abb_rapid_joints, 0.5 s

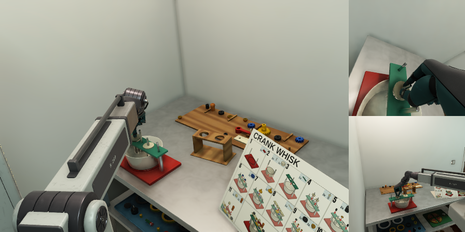R joints -48 90 97 16 -58 -27, 451 539 993, -2 -2 -100, 32 95 -2, 0, tips 17 43 122, 16 62 122, 7 33 71, -8 28 65, -17 31 57. Torso joints 696. Base. Camera 12 -619 1701, 42 78 -47, 84 -53 -11
MoveAbsJ [-48.3,90.0,97.4,16.3,-57.9,-27.5], vmax, fine, tool0;
g_MoveTo 0.0;
Set_thumb [16.9,43.4,122.0];
Set_index [16.3,62.0,122.2];
Set_middle [6.9,33.5,71.2];
Set_ring [-7.9,28.4,64.6];
Set_little [-17.0,31.3,56.6];
Set_torso [696.3];
Set_base [0.0,0.0,0.0];

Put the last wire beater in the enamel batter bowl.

MoveAbsJ [-48.4,89.3,97.5,16.3,-57.2,-27.6], vmax, fine, tool0;
g_MoveTo 0.2;
Set_thumb [19.2,60.2,114.1];
Set_index [18.0,49.6,119.1];
Set_middle [6.9,33.1,70.2];
Set_ring [-8.0,28.4,63.3];
Set_little [-16.6,31.4,57.3];
Set_base [-0.1,-0.1,0.0];
